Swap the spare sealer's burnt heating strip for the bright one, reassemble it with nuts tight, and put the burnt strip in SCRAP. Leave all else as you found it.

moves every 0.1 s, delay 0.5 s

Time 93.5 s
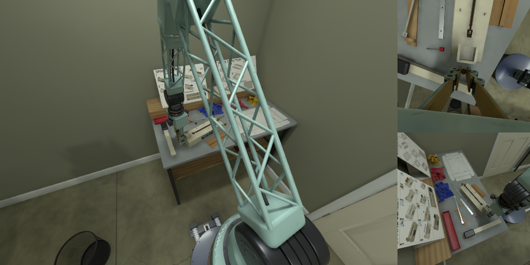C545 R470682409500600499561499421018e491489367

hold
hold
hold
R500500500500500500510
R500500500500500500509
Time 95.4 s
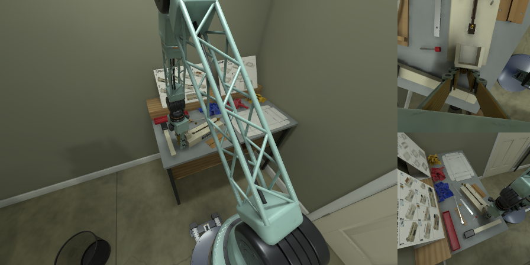C545 R470687409500600500561500421027e490492369

R524471519499504499500
R531482525499505500500
R538493531499507500500
R541498533500508499500
R542501532500508499500
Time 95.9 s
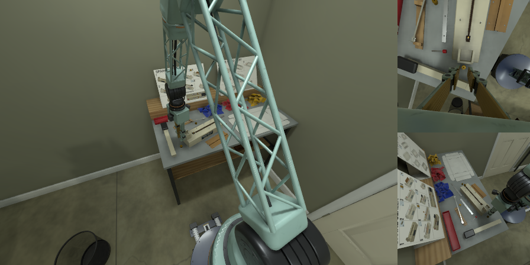C545 R473665411499600501560501420027e500477357

R542504533500507499500
R542507533501507499500
R541508532501507499500
R542508532501508498500
R542509532501508498500
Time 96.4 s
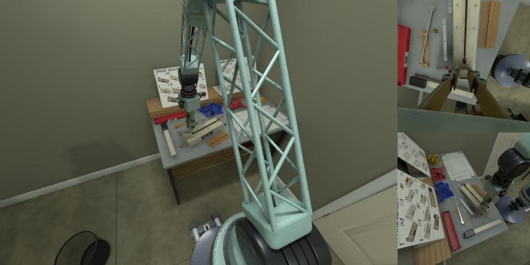C545 R491658425499600499550500413027e514477363

R541508532502507499500
R541508532502507499500
R539508531502507499500
R536507529502507498500
R527505521501505498500
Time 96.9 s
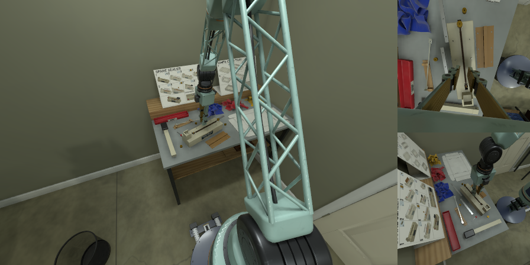C545 R513662443499600498538499407027e528485374

R516504513501503499500
R508502506
R503500502
hold
R499501500501500499500
